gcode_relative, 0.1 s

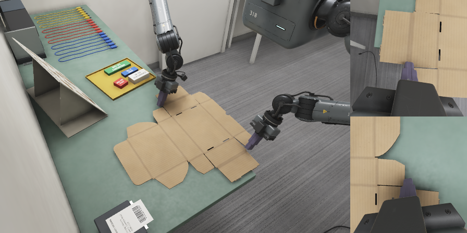R 457 -167 855, 37 8 -93, 21 -98 0, 0. L 286 227 853, 49 -4 -87, -8 -100 0, 0. Base. Camera 891 580 1622, -41 -59 -70, -84 54 3

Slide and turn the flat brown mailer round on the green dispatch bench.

T1 G91 G1 X0.0 Y0.0 Z0.0 A0.0 B0.0 C0.0 S0.1
T2 G91 G1 X-0.4 Y0.8 Z0.5 A0.0 B0.0 C0.0 S0.3
